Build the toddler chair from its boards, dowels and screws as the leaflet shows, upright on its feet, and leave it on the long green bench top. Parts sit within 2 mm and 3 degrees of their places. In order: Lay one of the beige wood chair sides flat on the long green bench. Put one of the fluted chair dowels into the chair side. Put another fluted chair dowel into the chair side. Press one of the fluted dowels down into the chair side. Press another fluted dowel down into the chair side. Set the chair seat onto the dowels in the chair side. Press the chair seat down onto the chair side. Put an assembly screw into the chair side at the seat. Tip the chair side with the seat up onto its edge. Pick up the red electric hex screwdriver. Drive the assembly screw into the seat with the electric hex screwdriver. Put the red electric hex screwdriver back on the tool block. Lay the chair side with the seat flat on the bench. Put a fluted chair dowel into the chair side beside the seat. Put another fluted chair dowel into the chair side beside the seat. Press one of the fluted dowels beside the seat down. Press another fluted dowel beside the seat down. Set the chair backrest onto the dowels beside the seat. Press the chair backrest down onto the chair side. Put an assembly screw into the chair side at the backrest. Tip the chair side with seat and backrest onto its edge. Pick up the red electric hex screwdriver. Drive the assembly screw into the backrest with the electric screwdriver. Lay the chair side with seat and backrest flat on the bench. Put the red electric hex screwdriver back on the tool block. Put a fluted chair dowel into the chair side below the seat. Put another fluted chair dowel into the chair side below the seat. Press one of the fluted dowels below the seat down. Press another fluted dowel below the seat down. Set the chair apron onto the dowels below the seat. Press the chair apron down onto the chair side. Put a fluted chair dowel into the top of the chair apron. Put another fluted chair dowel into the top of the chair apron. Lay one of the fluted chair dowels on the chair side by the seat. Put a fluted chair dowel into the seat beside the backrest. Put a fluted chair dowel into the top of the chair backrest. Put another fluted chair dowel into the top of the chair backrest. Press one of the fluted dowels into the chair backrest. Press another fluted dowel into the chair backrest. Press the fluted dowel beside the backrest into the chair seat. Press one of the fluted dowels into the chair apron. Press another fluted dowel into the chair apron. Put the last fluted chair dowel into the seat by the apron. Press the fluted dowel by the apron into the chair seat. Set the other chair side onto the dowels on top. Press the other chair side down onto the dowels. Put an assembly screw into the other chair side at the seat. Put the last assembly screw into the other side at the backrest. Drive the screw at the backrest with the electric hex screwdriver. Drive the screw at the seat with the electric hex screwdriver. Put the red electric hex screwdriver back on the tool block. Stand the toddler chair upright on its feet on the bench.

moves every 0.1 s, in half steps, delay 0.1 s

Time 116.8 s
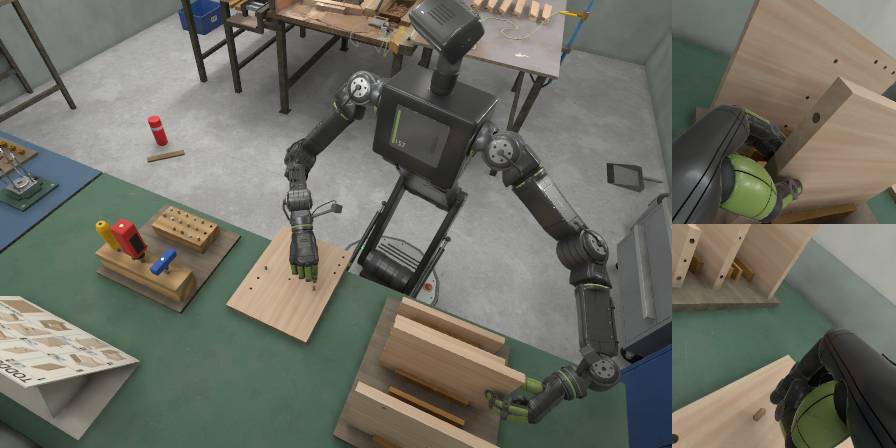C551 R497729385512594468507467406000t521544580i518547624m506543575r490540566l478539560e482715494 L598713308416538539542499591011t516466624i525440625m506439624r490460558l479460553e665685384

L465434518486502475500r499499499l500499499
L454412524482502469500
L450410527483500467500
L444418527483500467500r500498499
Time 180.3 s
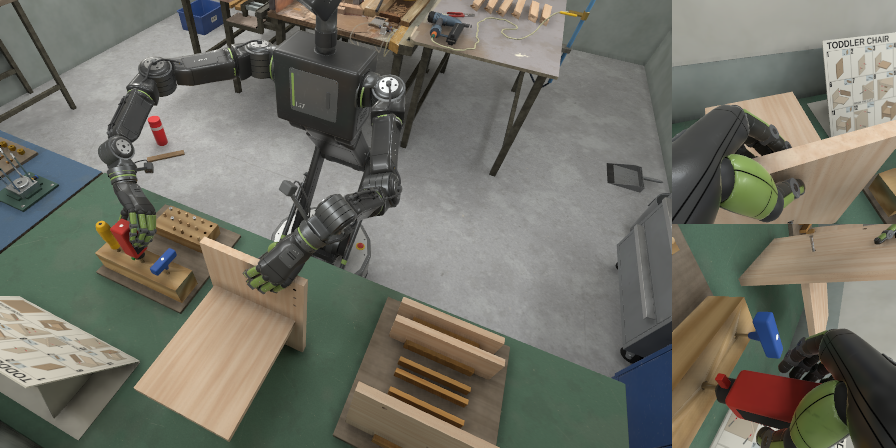C551 R379701395471572437590498457057t515512624i521584626m504583626r488583622l473584609e378653507 L466674356442578523543506590011t518467624i522441625m506441625r487441621l473442610e541678422

Rt500504500i500495500m500495500r500495500l500495500
Rt500504500i500495500m500495500r500495500l500495500
Rt500504500i500495500m500495500r500495500l500495500
Rt500504500i500495500m500495500r500495500l500495500
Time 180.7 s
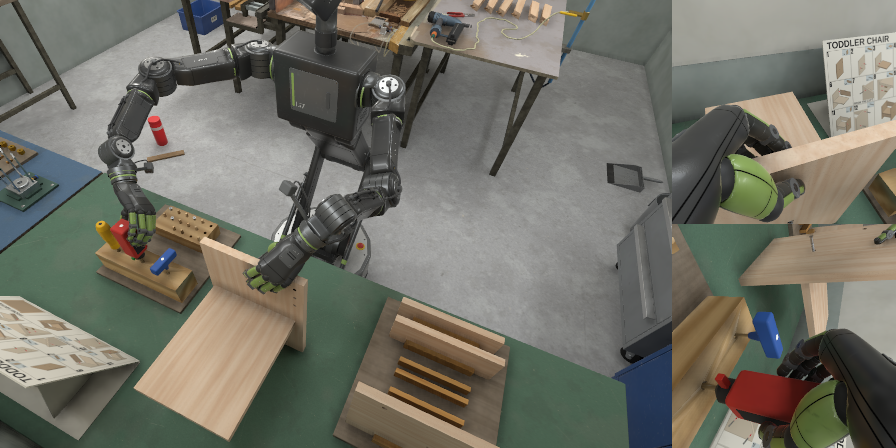C551 R379701395471572437590498457047t515516624i521579626m504577626r488578622l473578609e378653507 L466674356442578523543506590011t518467624i522441625m506441625r487441621l473442610e541678422

Rt500504500i500495500m500495500r500495500l500495500
Rt500499500i500494500m500494500r500495500l500495500
Ri500494500m500500499r500499500l500495500
Ri500494500r500501500l500495500
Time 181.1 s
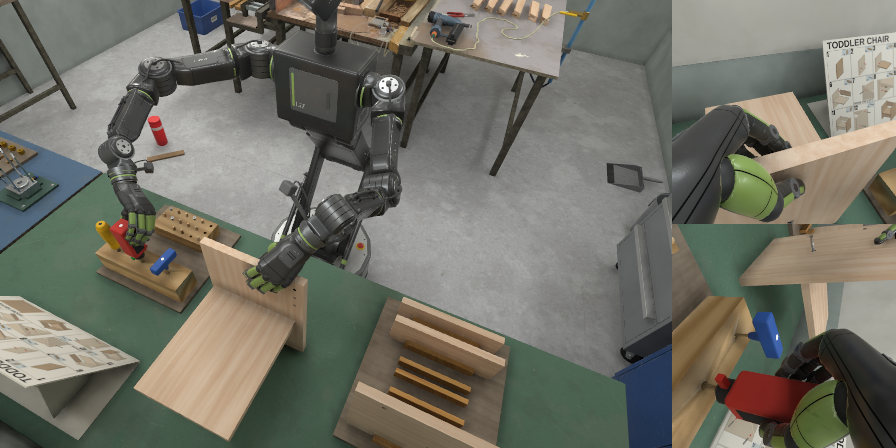C551 R379700395471572437590498457040t515517624i521572626m504572626r488572622l472571609e378653507 L466674356442578523543506590011t518467624i522441625m506441625r487441621l473442610e541678422

Rt500508499i500498499m500498499r500499500l500498500
Rt501516498i500496499m500495500
Rt501521496i500493498m500494499r500497499
Ri500492498r500497499
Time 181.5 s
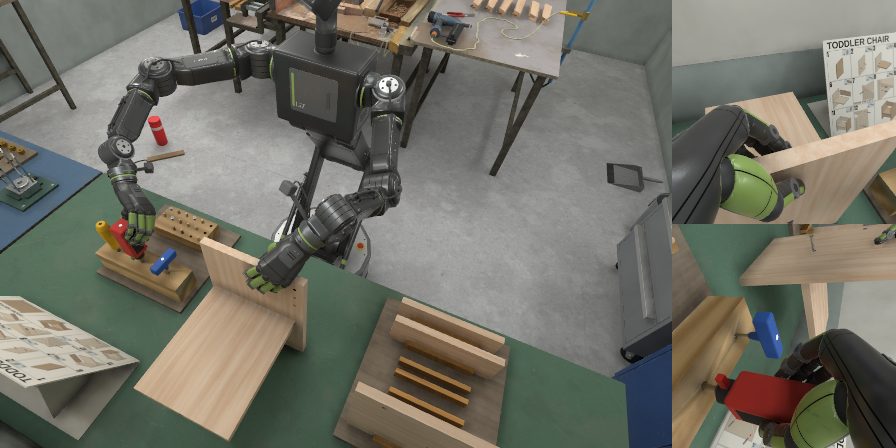C551 R379701395471572437590498457038t516517624i521571626m504571625r488571622l472569609e378653507 L466674356442578523543506590011t518467624i522441625m506441625r487441621l473442610e541678422

R502498501i500490498m500494499
Rr500498500l501498500
hold
Rm500494498
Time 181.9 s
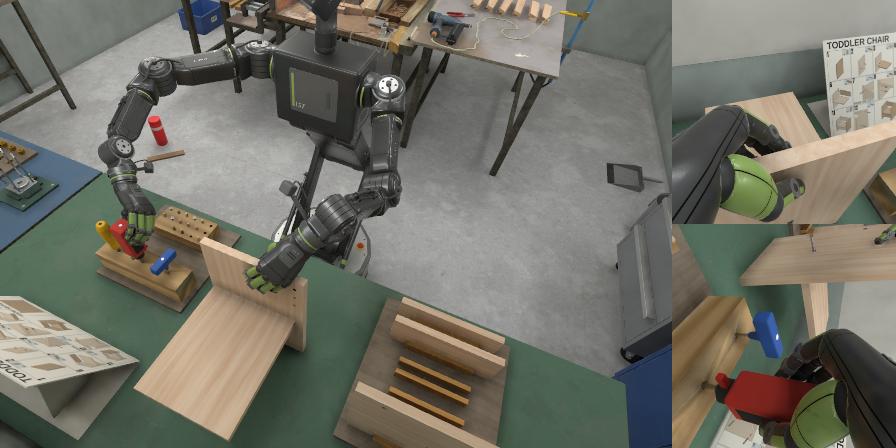C551 R379700395471572437590498457037t516518624i521570626m504570626r487570621l472569609e378653507 L466674356442578523543506590011t518467624i522441625m506441625r487441621l473442610e541678422

hold
hold
hold
R502494501
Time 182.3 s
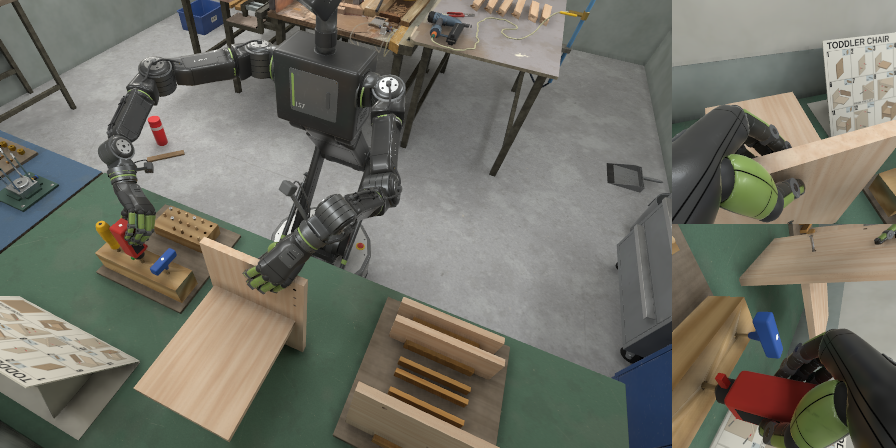C551 R379700395471572437590498457037t516518624i521570626m504570625r487570622l472569609e378653507 L466674356442578523543506590011t518467624i523441625m506441625r487441621l473442610e541678422

R502476501
R500454500500500500500
R500440500t498519496
R502444501
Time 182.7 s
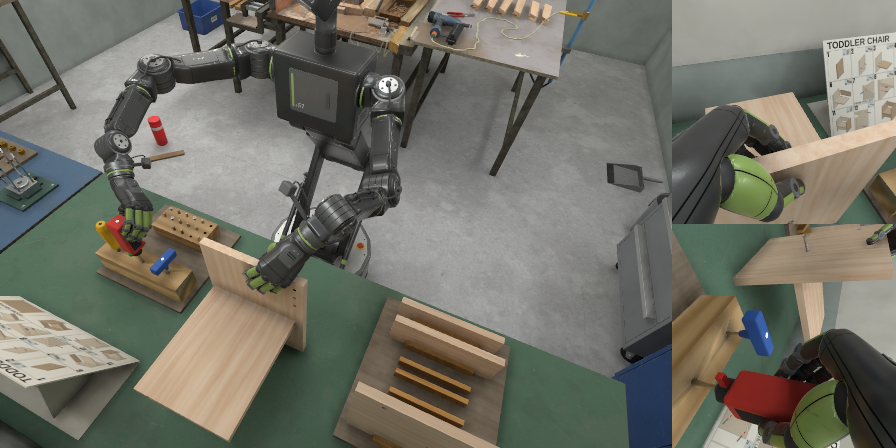C551 R379695395471572437590498457037t517518624i521570626m504570625r487570622l473569609e378651507 L466674356442578523543506590011t518467624i523441625m506441625r487441621l473442610e541677422

R502462501
hold
hold
hold
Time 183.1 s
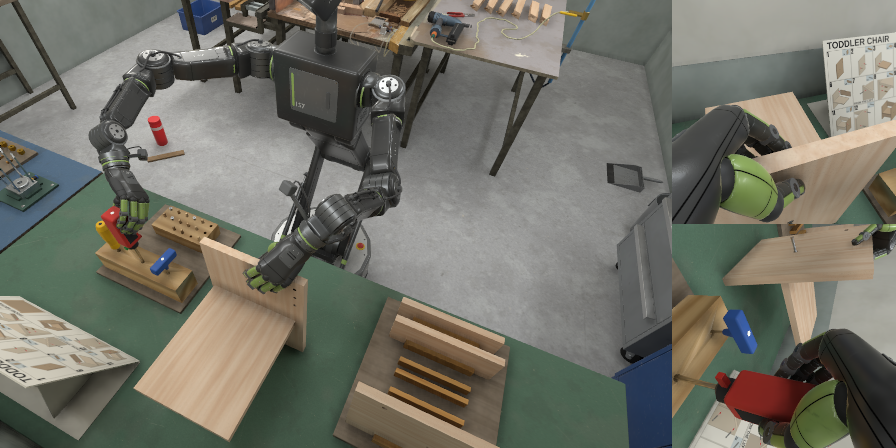C551 R379689395471572437590498457037t516518624i521570626m504570625r487570622l473569609e378648508 L466674356442578522543506590011t518467624i523441625m506441625r487441621l473442610e541678422

hold
hold
hold
hold
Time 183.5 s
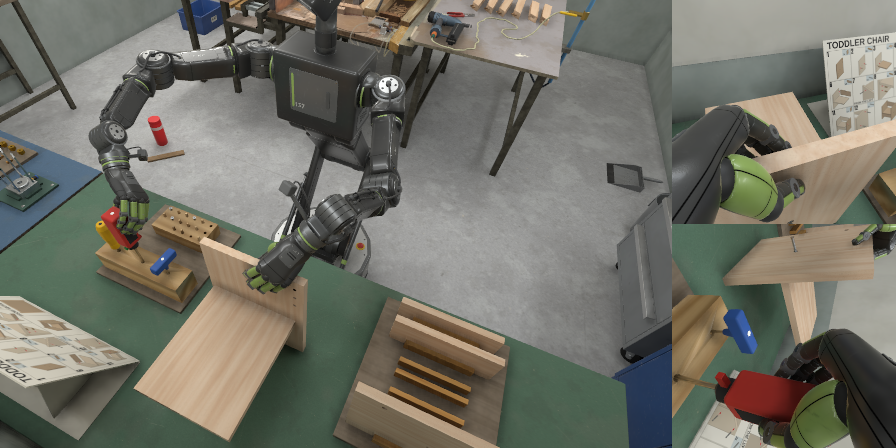C551 R379689395471572437590498457037t516518624i521570626m504570625r487570622l473569609e378648507 L466674356442578523543506590011t518467624i523441625m506441625r487441621l473442610e541678422

Rt497519497m501494498
hold
hold
hold
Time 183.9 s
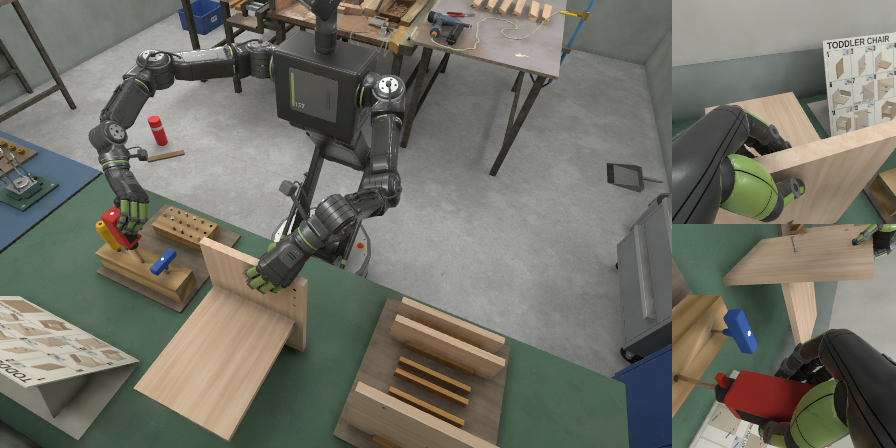C551 R379689395471572437590498457037t516518625i521570626m504570625r487570622l473569609e378648508 L466674356442578523543506590011t518467624i523441625m506441625r487441621l473442610e541678422

hold
hold
hold
hold
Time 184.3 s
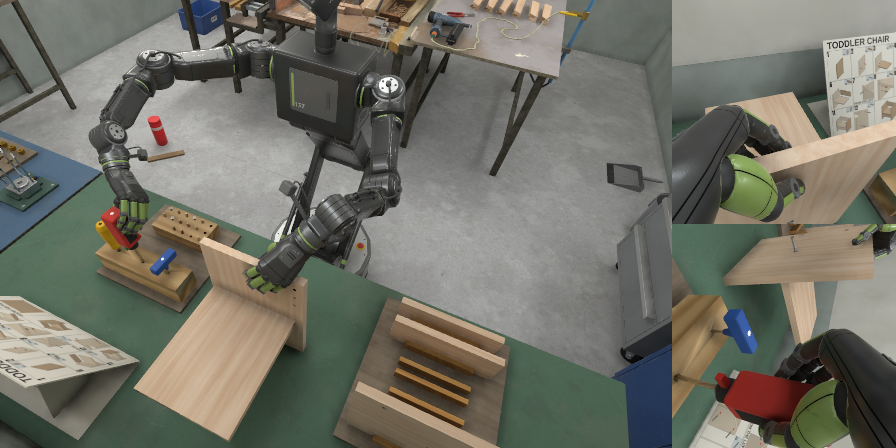C551 R379689395471572437590498457037t516518625i521570626m504570625r487570622l473569609e378648508 L466674356442578523543506590011t518467624i523441625m506441625r487441621l473442610e541678422

hold
hold
hold
R502458501 L499540502
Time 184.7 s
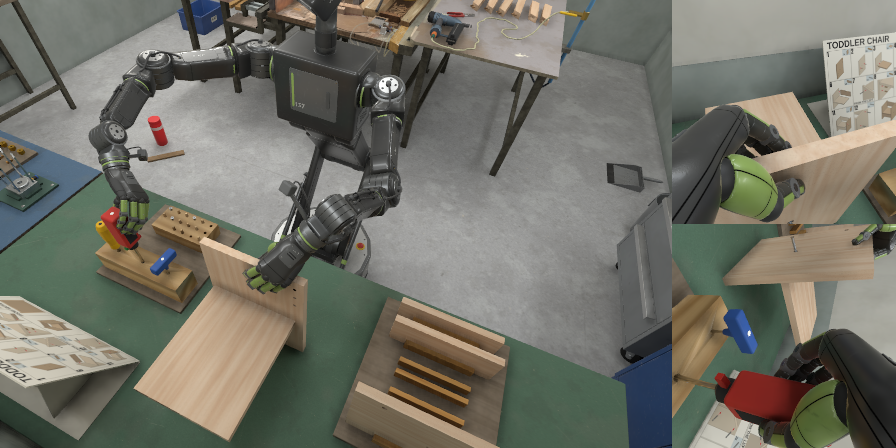C551 R379689395471572437590498457037t516518625i521570626m504570625r487570622l473569609e378648508 L466674356442578523543506590011t518467624i523441625m506441625r487441621l473442610e541678422

R507424503499498504500e504458500 L499544502
R530416510491494512500 L501544503
R555436520485490520500
R568450525481486525500
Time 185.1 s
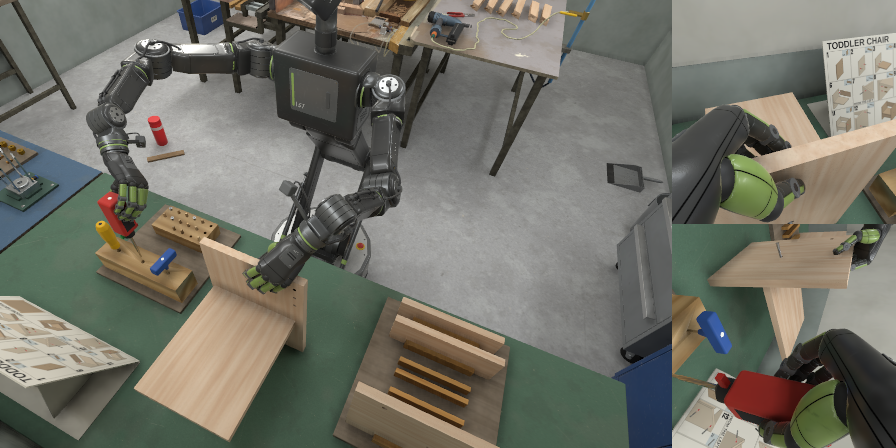C551 R383676397469568433591502459037t516518625i521570626m505570625r487570622l473569609e378641509 L466674356442578522543507590011t518467624i523441625m506441625r487441621l473442610e541678422

R574458525481484527500
R576462526481484527500e500460528
R576464526481484527500e505454526
R576464526481484527500e509452521
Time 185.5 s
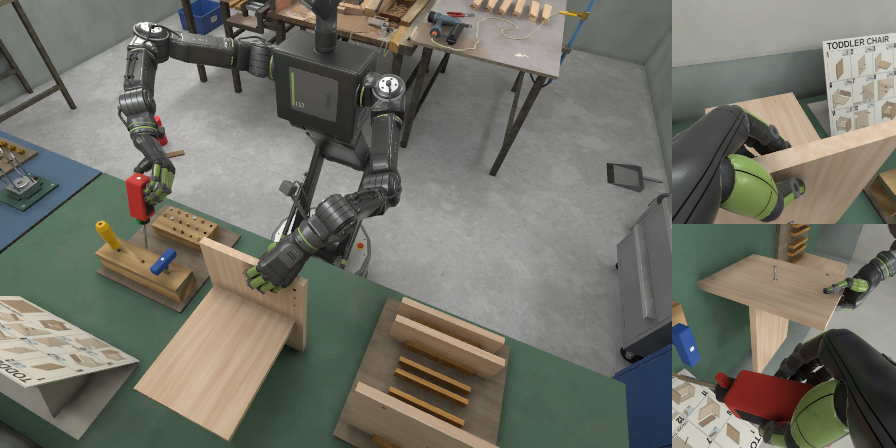C551 R398667402465550421594515468037t516518625i521570626m505570625r487570622l473569609e377633517 L466674356442578522543507590011t518467624i523441625m506441625r487441621l473442610e541678422

R575464528481484527500e515448517
R575464528481482527500e516452513
R576470526483482527500e508476507
R575476523483484527500
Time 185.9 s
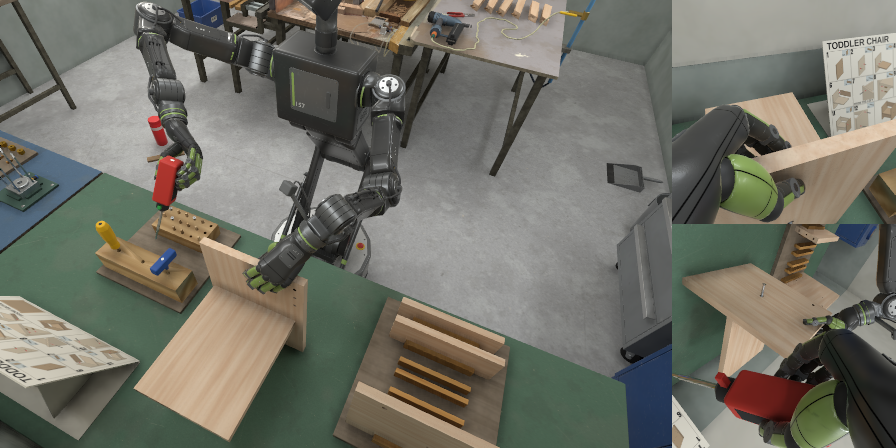C551 R414659407467531411592531476037t516518625i521570626m505570625r487570622l473569609e379622522 L466674356442578522543507590011t518467624i523441625m506441625r487441621l473442610e541678422

R573484523481484527500
R574498521480484529500
R572512518480484529500
R574530515478484528500
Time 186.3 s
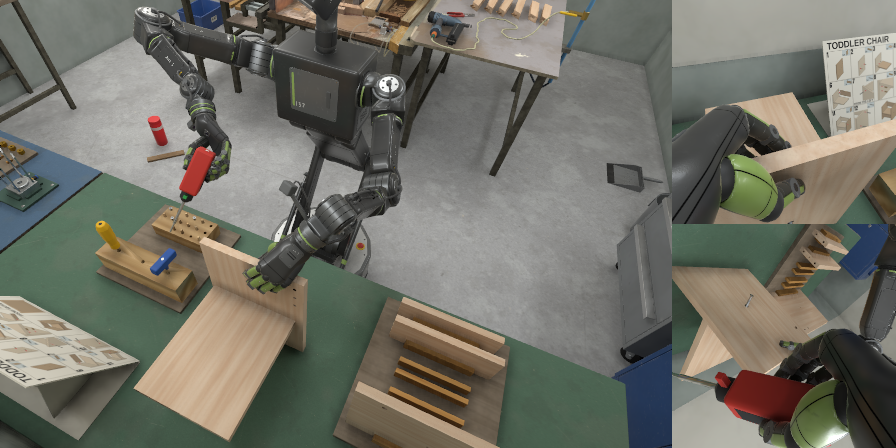C551 R430656412473511404586547481037t516518625i521570626m505570625r487570622l473569609e379625520 L466674356442578522543507590011t518467624i523441625m506441625r487441621l473442610e541677422

R575548511478484528500
R574564508479484526500
R575574506479484526500e513572441
R572578508481486527500
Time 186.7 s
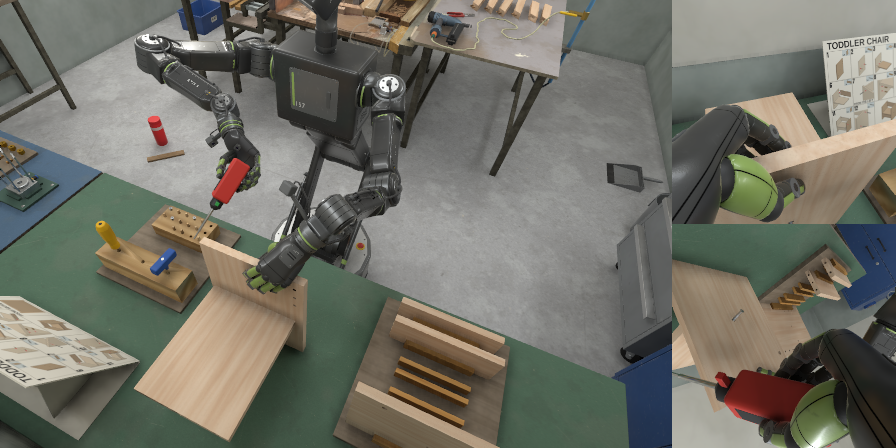C551 R446668413483492402578560482037t516518625i521570626m505570625r487570622l473569609e378638510 L466674356442578522543507590011t519467624i523441625m506441625r487441621l473442610e541677422

R572580508481486525500
R571578507480484524500
R569580506479484526500
R569580506481486527500
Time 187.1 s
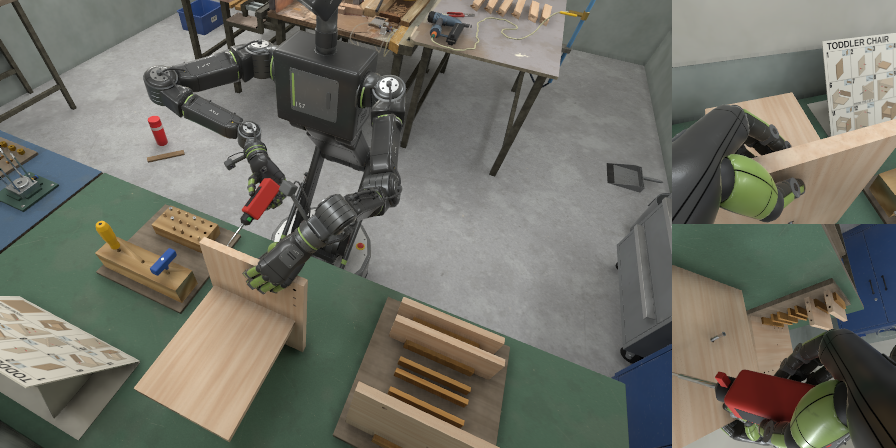C551 R460683414495478402569570481037t516518625i521570626m505570625r487570622l473569609e383655498 L466674356442578522543507590011t519467624i523441625m506441625r487441621l473442610e541678422

R571580507481486527500e548568457
R571580507481484527500e550564462
R568578503481484525500e552562467
R560574496482486523500e552556471
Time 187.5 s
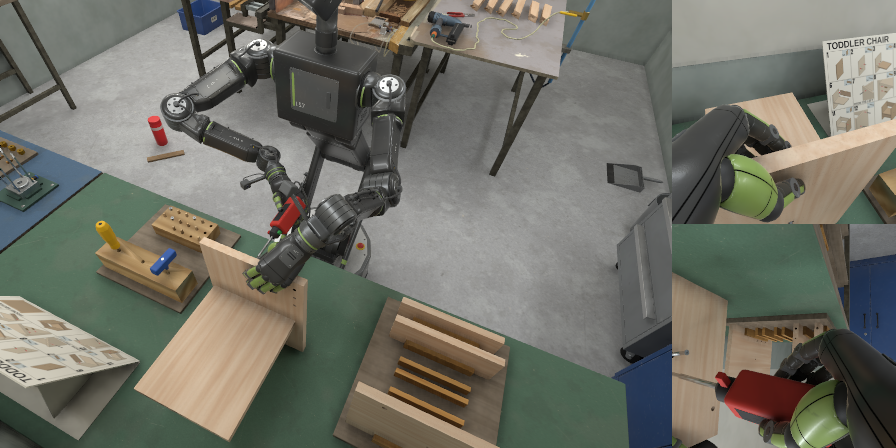C551 R477702416513464408554581476037t516518625i521570626m505570625r487570622l473569609e393671489 L466674356442578522543507590011t519467624i523441625m506441625r487441621l473442610e541678422

R550564483485488522500
R519540464491492516500
R489512452
R484496465
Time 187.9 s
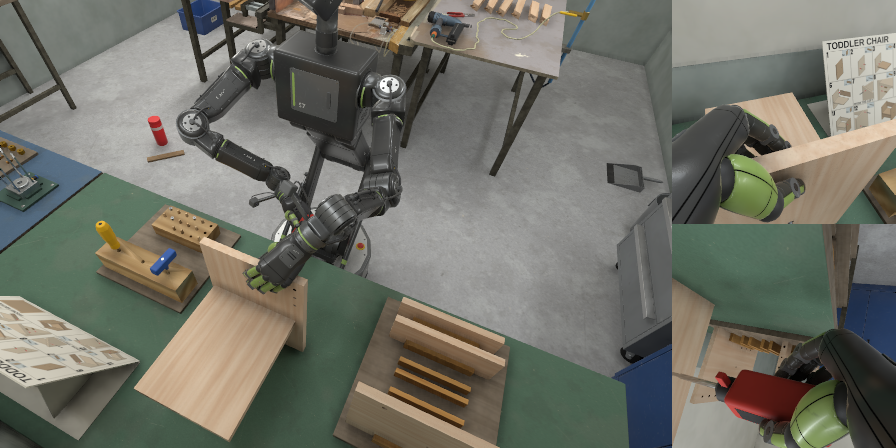C551 R485714410525458413544585472037t516518625i521570626m504570625r487570622l473569609e402680484 L466674356442578522544507590011t519467624i523441625m506441625r487441621l473442610e541678422

R492496488
hold
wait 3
R498498499t497519496i499491498m500493498r501498500
hold
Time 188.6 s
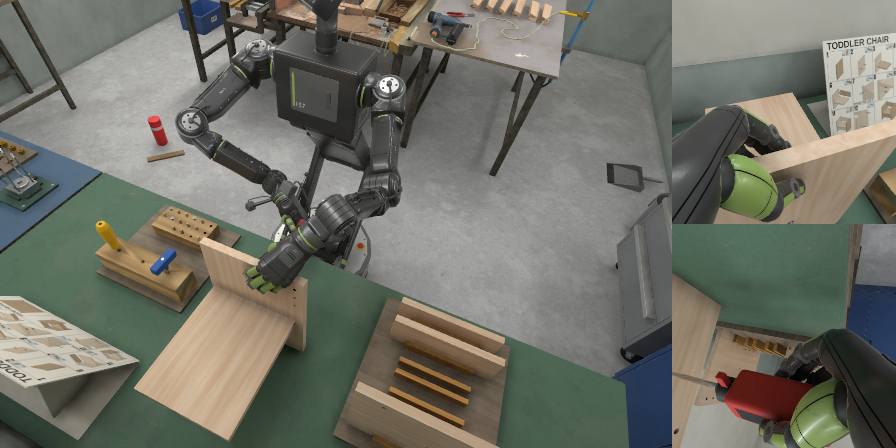C551 R484714407525459412545585472037t516518625i521570626m504570625r487570622l473569609e402679484 L466674356442578522544507590011t519467624i523441625m506441625r487441621l473442610e541678422

R497498501498500499500
hold
hold
hold
R498498495
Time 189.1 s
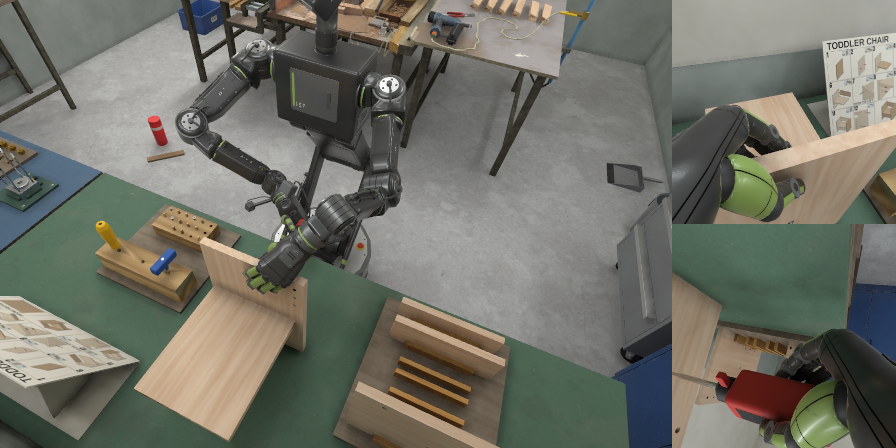C551 R483714407525458413545585472037t515518625i520570626m504570625r488570622l472569609e402680484 L466674356442578522544507590011t519467624i523441625m506441625r487441621l473442610e541678422

R493498491
R491498490
R491498490
R491498490
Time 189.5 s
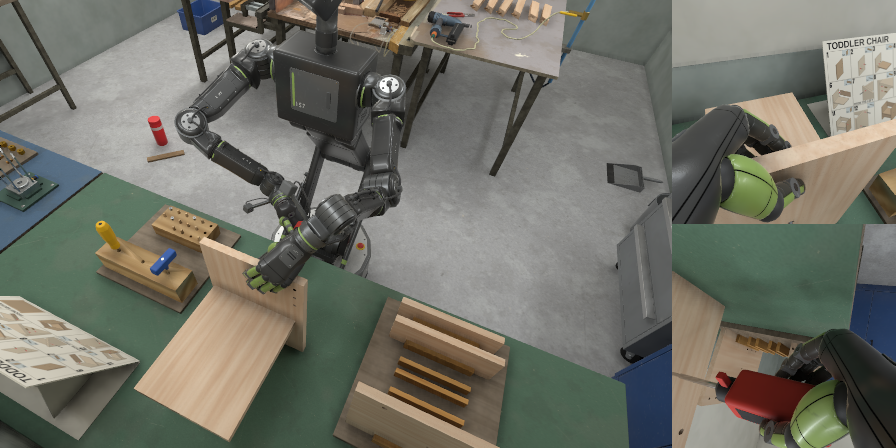C551 R482714406525458413545585472037t515518625i520570626m504570625r488570622l472569609e402680484 L466674356442578522544507590011t519467624i523441625m506441625r487441621l473442610e541678422

R493498491
R496498494
hold
hold
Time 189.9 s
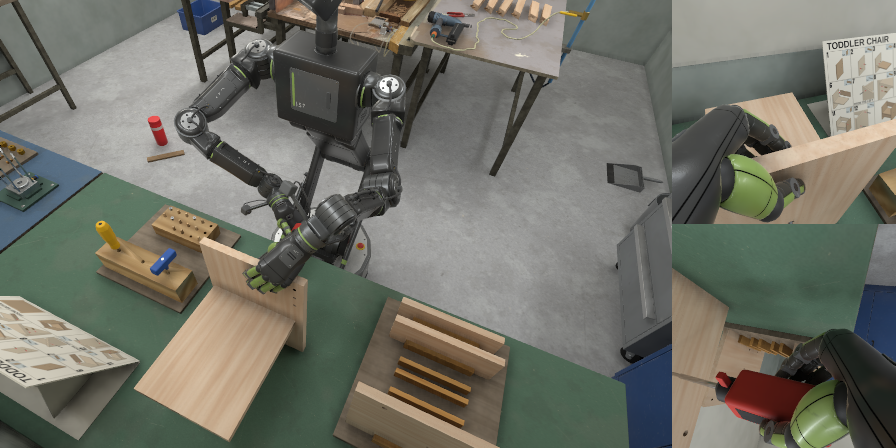C551 R481714404525458413545585472037t515518625i520570626m504570625r488570622l472569609e401679484 L466674356442578522544507590011t519467624i523441625m506441625r487441621l473442610e541678422

R498498499
R499500497
R497500497
R499498497
R498498495
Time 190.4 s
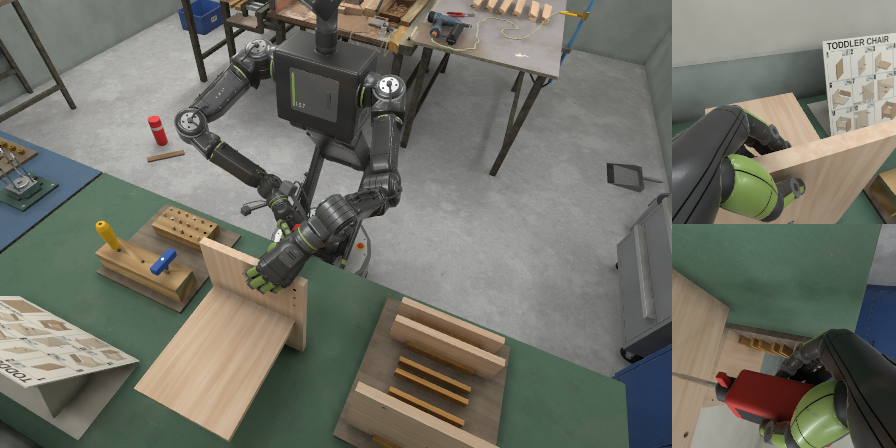C551 R481714403525458413545585472037t515518625i520570626m504570625r488570622l472569609e402680484 L466674356442578522544507590011t519467624i523441625m506441625r487441621l473442610e541678422

R498498495
R498498495
hold
R498496495
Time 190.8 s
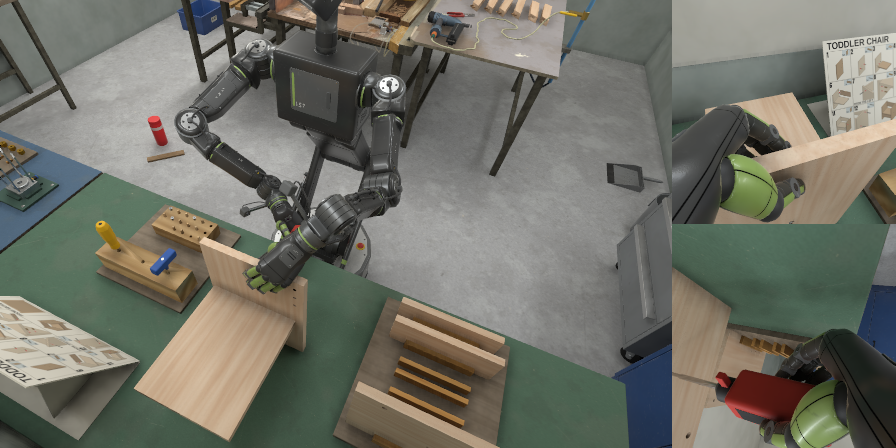C551 R480714402525458413545585472037t515518625i520570626m504570625r488570622l472569609e402680484 L466674356442578522544507590011t519467624i523441625m506441625r487441621l473442610e541678422

hold
hold
R498498499
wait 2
R497496497t499528492i500486497m500490496r500496499l502498499
